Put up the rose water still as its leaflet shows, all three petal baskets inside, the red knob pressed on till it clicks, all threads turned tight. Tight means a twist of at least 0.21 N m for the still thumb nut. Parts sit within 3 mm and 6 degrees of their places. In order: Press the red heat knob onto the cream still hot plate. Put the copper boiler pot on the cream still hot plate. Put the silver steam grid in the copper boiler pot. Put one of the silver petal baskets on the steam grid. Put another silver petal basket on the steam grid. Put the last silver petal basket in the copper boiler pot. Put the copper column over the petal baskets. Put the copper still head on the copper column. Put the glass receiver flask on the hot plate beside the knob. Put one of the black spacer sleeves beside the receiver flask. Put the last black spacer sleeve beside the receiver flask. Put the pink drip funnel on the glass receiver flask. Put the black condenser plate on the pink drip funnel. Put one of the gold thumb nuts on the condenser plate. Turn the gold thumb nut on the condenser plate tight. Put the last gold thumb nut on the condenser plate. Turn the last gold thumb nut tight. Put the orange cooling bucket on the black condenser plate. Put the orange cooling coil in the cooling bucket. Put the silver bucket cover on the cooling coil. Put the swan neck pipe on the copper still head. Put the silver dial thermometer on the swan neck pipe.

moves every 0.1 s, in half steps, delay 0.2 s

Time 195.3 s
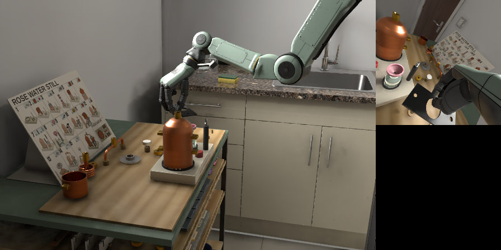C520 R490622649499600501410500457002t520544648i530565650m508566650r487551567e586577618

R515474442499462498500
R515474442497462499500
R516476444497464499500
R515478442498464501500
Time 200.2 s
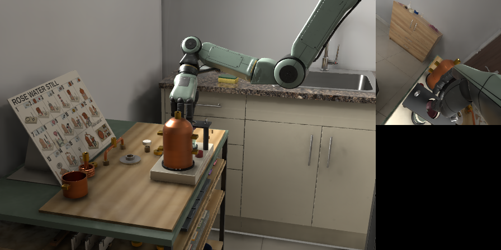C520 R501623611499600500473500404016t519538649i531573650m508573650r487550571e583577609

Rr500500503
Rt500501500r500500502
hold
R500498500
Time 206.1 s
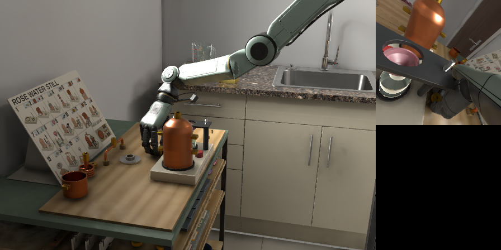C520 R475651623500600500443500418021t519534649i531574651m508575649r487550571e561562620

R500428500t502516496r500502499
R500410500500502500500i498490497
R502398499
R510402498500508500500
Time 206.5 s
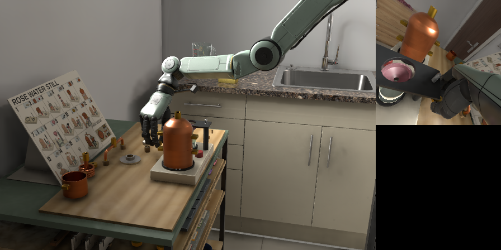C520 R475640623500600500442500418020t519534649i531574651m508575650r487551568e565565618

R516408498500514500500
R526422496499522498500
R535436497499532498500
R539458495499534498500
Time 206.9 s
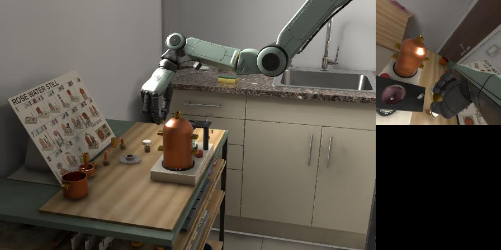C520 R476621623499600500439500421020t519534649i531574651m508575650r487552568e571570615

R536478494497532499500
R533494495497528499500
R526502496499522498500t503517496
R516508498500516500500
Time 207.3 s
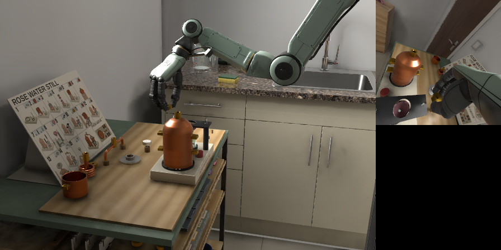C520 R484609622499600500422500437020t519534649i531574651m508575650r487552568e581576611

R508510499500508500500
R506510500502504499500
R502510499
R500510500
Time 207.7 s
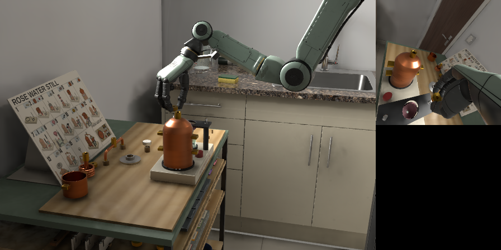C520 R489610621500600499414499450020t519535649i531574651m508575650r487552568e588579608

R500506500
hold
hold
R500500500
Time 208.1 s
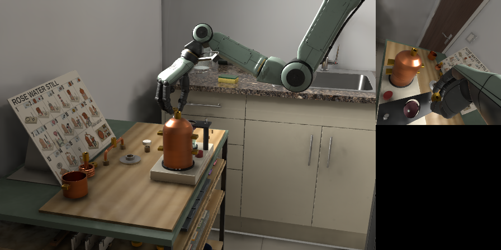C520 R489612621500600500413500451020t519535649i531574651m508575650r487552568e588580608

R500504500497500499500
R499508498
R499510498
R500510500
R500506500
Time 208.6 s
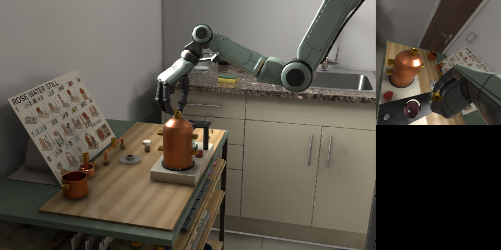C520 R489613621500600499413500451020t519535649i531574651m508575650r487552568e588580608

R500504500
R500506500
R500508500
R500510500
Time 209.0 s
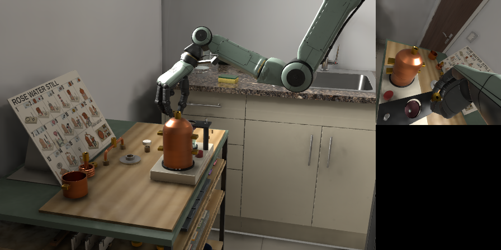C520 R489615621500600499413500451020t519535649i531574651m508575650r487552568e589580608

R500510500
R500508500
R500508500
R500508500
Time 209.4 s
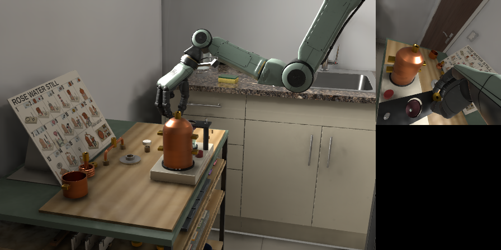C520 R489617621500600499413500450020t519535649i531574651m508575650r487552568e589580607

R500508500
hold
hold
R498500501t504516495
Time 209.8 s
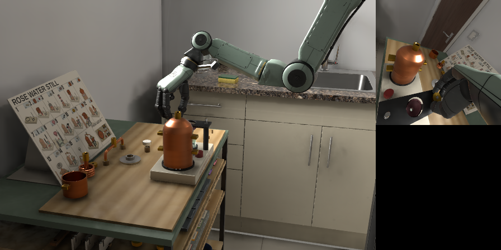C520 R489618621500600499413500451020t519534649i531574651m508575650r487552568e589580607

hold
hold
hold
R500502500500514500500t502513497i499492497m499495498
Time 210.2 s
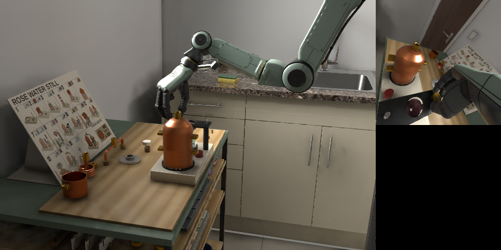C520 R489618621500600499413500450020t520534649i531574651m508574650r487552568e589580607

R500504500500532500500t501505499i500497499m500498499
R502504499500550500500t499500500i500501500m500501500
R502504499500562500500t500501500i499500500
R500504500500566500500t500501500
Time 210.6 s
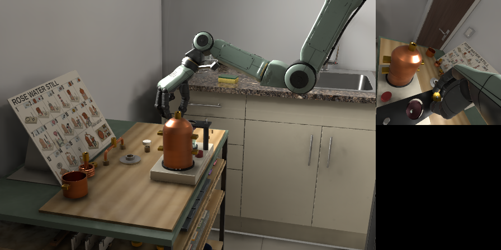C520 R489618621500600499408500461021t520534649i531574650m508574649r487552568e592581606

R500502500500564500500t501501500i500499500m500498500
R500500500502562499500i500499500
R500500500502562499500
R500500500502564499500
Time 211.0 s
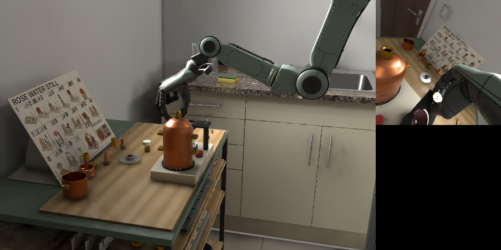C520 R489619621500600498400500508023t520533649i531575651m508576650r487552568e599584600

R500500500500564500500t501502499m500498499
R500500500501564502500i500498500
R500500500502566499500
R500500500502568499500m500498499
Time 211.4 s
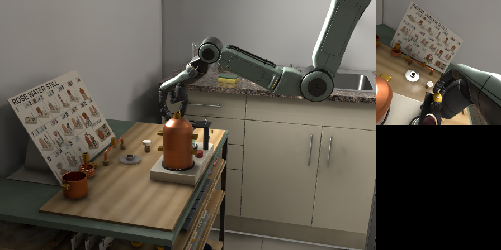C520 R489619621499600499415500553023t520533649i531575651m508575650r487552568e599584596

R500500500500572500500t502503500i499498499
R500500500499576498500i499498499
R497500499499580498500t502504500
R497500499499572498500t502499500i499502500m500503500
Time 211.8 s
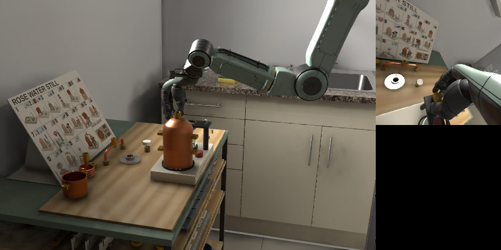C520 R489619622498600500453500588023t520532649i532575651m508574649r487552568e592582594

R497500499499554498500t502495499i499509499m500509500r500498503
R500500500501532497500i499511499m500510500r500499506
Rt499496500i500507499r500499506
R503500501500502500500t498499500m500502500r500499507
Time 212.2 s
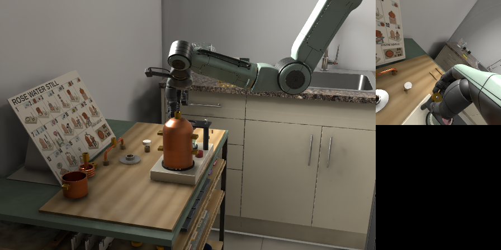C520 R489619621498600500504500600026t521531649i530577651m508577649r487552568e578577592

Rt498501500i501499500r500499505
R500500500r500498505
hold
hold
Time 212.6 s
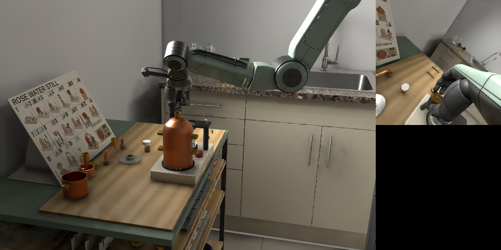C520 R489619622498600501509499600037t520528648i530584650m508584649r487550577e576576592

R500500500499486498500
R502500499499468498500
R502500499500446500500
R502500499498428501500
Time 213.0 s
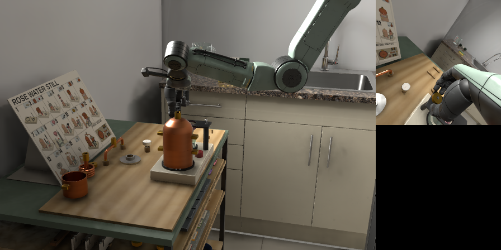C520 R489619621499600500505500600035t520529648i531583650m508584649r487548579e577576592

R502500499498422501500
R500500500501424502500
R498500501501428502500
R500500500500432500500
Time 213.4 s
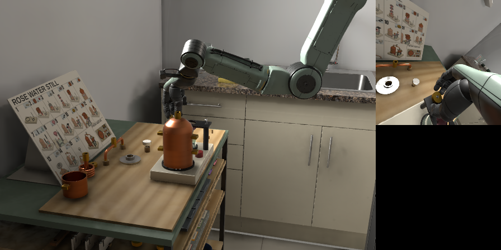C520 R489619621500600499457501590035t519529648i531583650m508584649r487548579e590581593

R500500500500434500500
R500500500499434503500
R501500502499436503500
R501500502498438501500
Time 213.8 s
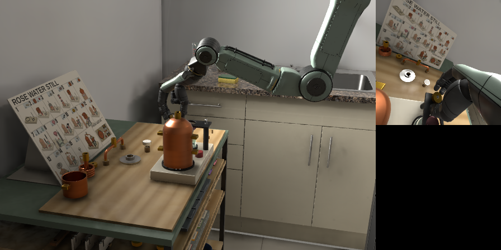C520 R489619621501600500421500561035t519529648i531583650m508584649r487548579e598584596

R500500500498438501500
R498500501500436500500
R498500501500436500500
R500498500498434501500
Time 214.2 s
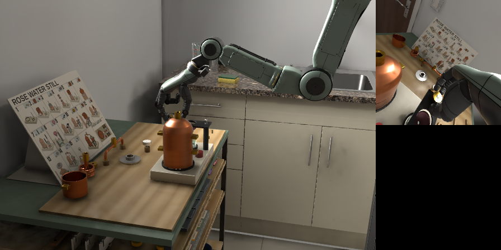C520 R489619621500600500401500511035t519529648i531583650m508584649r487548579e600584599

R501498502497432499500
R501500502499428498500
R498500501500424500500
R498500501499422498500
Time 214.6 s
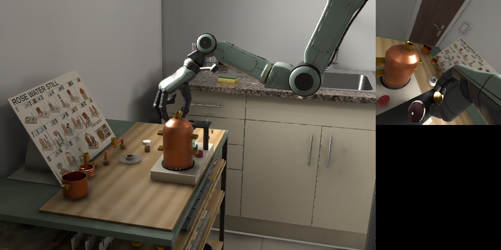C520 R489619621500600500408500461035t519529648i531583650m508584649r487548579e592582605

R500500500499418498500t500502500i500498500m500498500
R500500500499414498500t500503500i500496500m500496500
R500498500499420498500i500496500
R500496500499440498500t500503500i500496500m500496500
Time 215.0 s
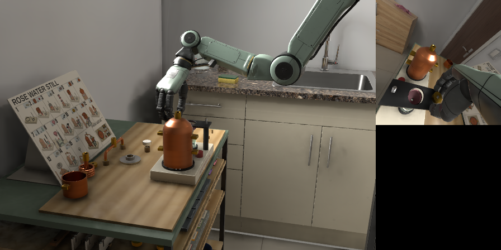C520 R489619621499600501446500416035t520529648i531583650m508583649r487548579e578574613

R500498500499466498500t500503500i500496500m500496500
R502500499499486498500i500496500m500496500
R502500499500504500500t500503500
R500500500500520500500t500499500i499500500m499500500
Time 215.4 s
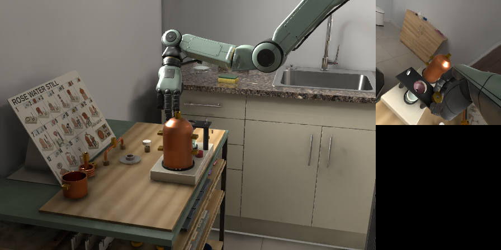C520 R489619621500600500489500401026t520533648i531578650m508578649r487548579e566566618

R500500500502538499500t500505499i499498499m500498499r500500499
R500500500502564499500t501511498i499496499m500495498r500500496
R502500499500582500500t501514496i499493498m500493497
R500500500498584501500r500500496
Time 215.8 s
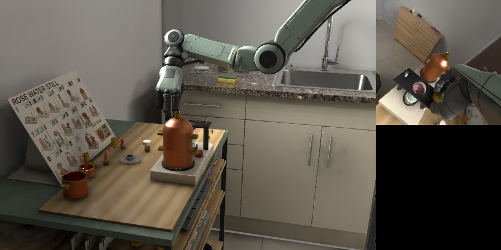C520 R489619621500600500480500402024t520533648i531576650m508577650r487548579e569569617

R500500500501582502500t502513497i499493498m499493498r500500497
R500500500501580502500r500500497
R500500500501576502500r500501497
R500500500500570500500i499493498r500501497
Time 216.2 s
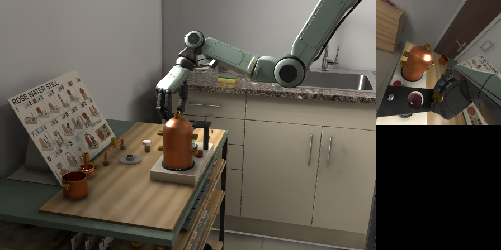C520 R489619621501600500423500436020t519536648i531575649m508576649r487548574e585578610

R500500500500566500500
R500500500503566501500r500501497
R500500500503564501500
R500500500500562500500
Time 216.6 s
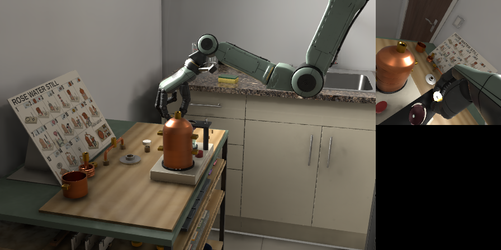C520 R489619621500600499401500485020t519536648i531575649m507575649r487549571e596583602

R500500500500562500500r500501498
R500500500500564500500
R500500500500564500500
R500500500500564500500
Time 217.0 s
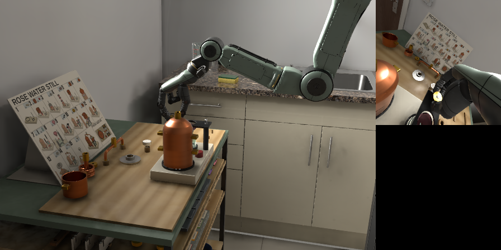C520 R489619621500600500406500533019t519536648i531575649m507575649r487550568e600584598

R498500501502566499500
R498500501502570499500
R500500500500572500500
R501500502499576498500
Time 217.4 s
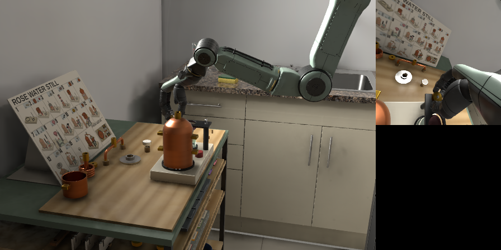C520 R489619621500600499429500570019t519536648i531575649m507575649r487551567e596583595

R501500502499578498500m500495498r500501500
R500500500501568497500t501506498i499497499m500498499
R501498502501550497500t499500500i500501500m500501500r500499500
R501498502500528500500t500499500r500499500
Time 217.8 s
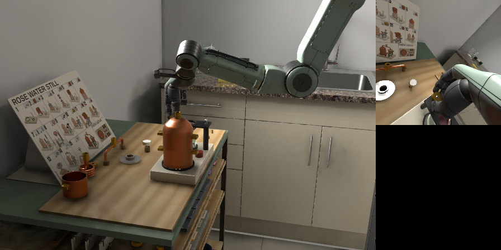C520 R489619621499600500484500599019t519536648i531575649m507574649r487551567e583579592

R501498502500510500500i500501500m500501500
Rt501500500i500501500m500501500
R500500500t501499500i500502500m500502500
Rt500496500i500506500m500506500r500500501
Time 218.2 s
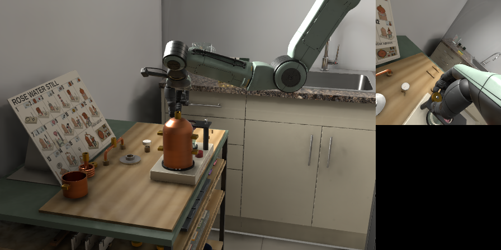C520 R489619621500600500509500600023t519533649i531576650m507576649r487551567e576576592

Rt500495500m500506500r500498506
Rt500496500r500497508
Rt500499500r500497508
R500500500500492500500m501501500r500500507
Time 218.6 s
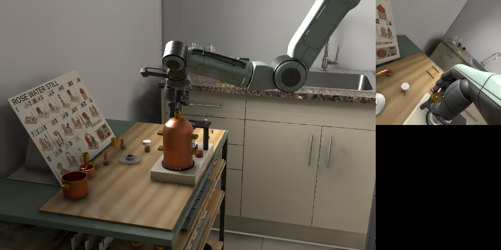C520 R489619621500600500509500600031t519530649i531581650m507581649r487550569e576575592

R500500500500478500500i500501500
R502500499500456500500r500501503
R500500500498434501500
R503500501498422501500
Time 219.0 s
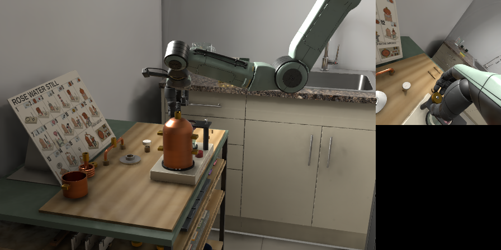C520 R489619621500600500501500600034t519529649i531583650m508583649r487548578e578576592

R503500501501422502500
R500500500501426502500
R500500500500430500500
R500500500498434501500
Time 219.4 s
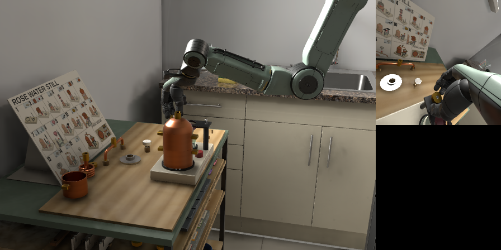C520 R489619621500600500449500586035t519529649i531583650m508583649r487549579e592582594

R500500500499434503500
R501500502499436503500
R501500502498438501500
R500500500498438501500
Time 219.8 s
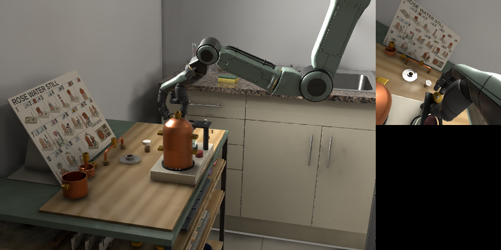C520 R489619621501600500416501555035t519529649i531583650m508583649r487549579e599584596

R498500501498436501500
R498500501500436500500
R500500500500436500500
R500500500498432501500
